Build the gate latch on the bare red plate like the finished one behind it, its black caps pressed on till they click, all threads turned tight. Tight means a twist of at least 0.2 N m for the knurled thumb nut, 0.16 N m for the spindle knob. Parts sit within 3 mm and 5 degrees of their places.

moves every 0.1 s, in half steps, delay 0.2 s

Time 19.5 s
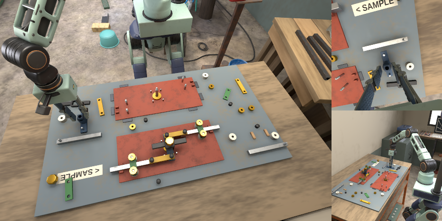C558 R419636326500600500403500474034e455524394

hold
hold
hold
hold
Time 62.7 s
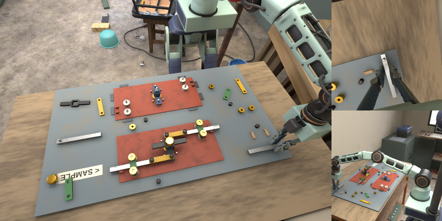C558 R606643303502599490520489403016e569553388

R419442563500578500500
R400452577502594500500
R395462582504600501500
R395472582504604501500
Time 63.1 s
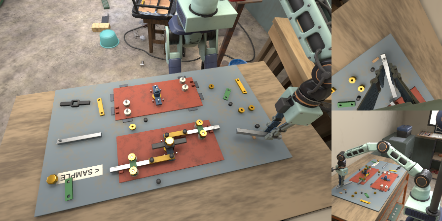C558 R591632314498599489469488406015e560528396

R392476584504606501500
R394482586504606501500e477440552
R394484584502606500500
R394488584502604498500
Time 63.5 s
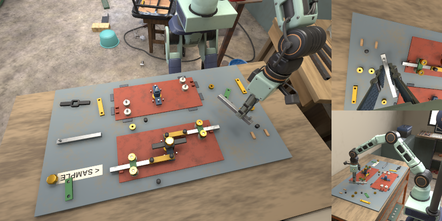C558 R565627335492600495407491464015e555511409

R394490584502604498500
R395496582504604499500
R395500582504606499500
R395506582502606500500
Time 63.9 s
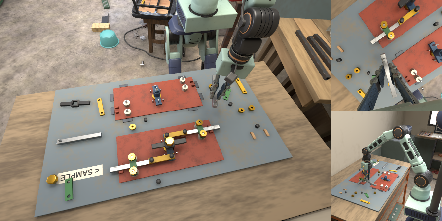C558 R542626353494600502409493541015e550502420

R397510580500602500500
R404524578500598500500
R417536566502584500500
R448542542502552500500
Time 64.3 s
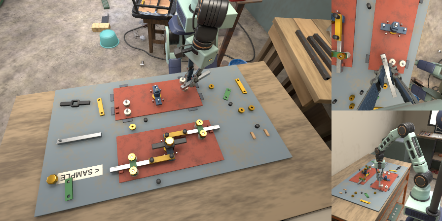C558 R523629368497600504455495589015e545498425

R478540518502522500500
R495526505
hold
hold
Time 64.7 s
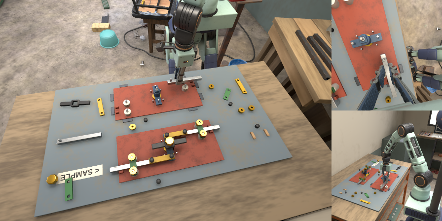C558 R515637374498600506478494597015e543501422

hold
hold
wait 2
R502502500497500497500
R503504503495500497500
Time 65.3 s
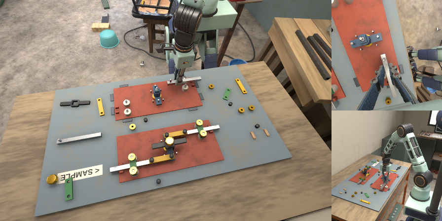C558 R515637373498600506478494597015e543501422

R503504503
R502504500
R500510500
R500516500
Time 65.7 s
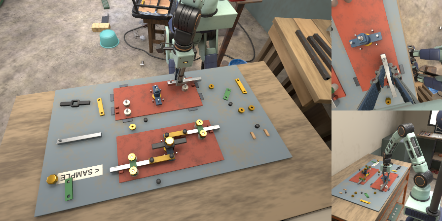C558 R516638374499600503478496597015e542501422

R502520500
R500518500
R500510500
hold
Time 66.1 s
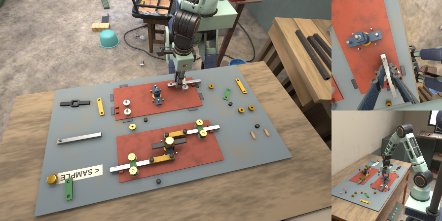C558 R516643374499600504478496597015e541503419

hold
R500482500
R500468500
R500464502
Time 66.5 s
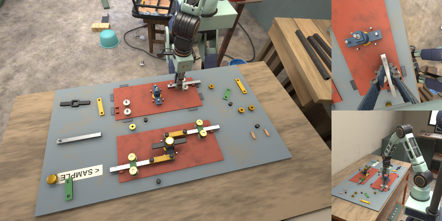C558 R516642374499600504478496597015e541503420

R500468500
R500480500
hold
hold
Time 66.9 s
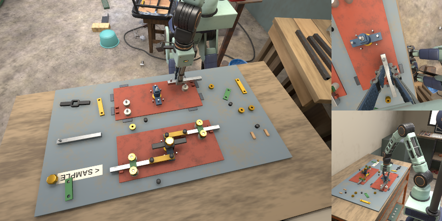C558 R516636374499600503478496597015e542500424

hold
hold
R502498498508500493500
R504496499512502490500
R502498498510502492500
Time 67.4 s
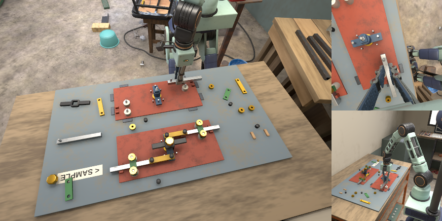C558 R516636374501600506478495597015e542501422

hold
R500498500
hold
hold
R500500500
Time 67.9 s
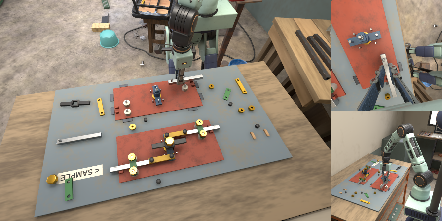C558 R516636374504599510478491597015e540502421

R500504500
R500506500
R500504500
R500510500
R500516500
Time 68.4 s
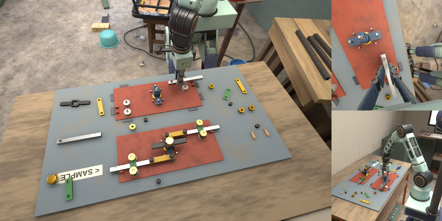C558 R516637373504599510478491597015e540503420

R500520500
R500516500
R500510500
hold
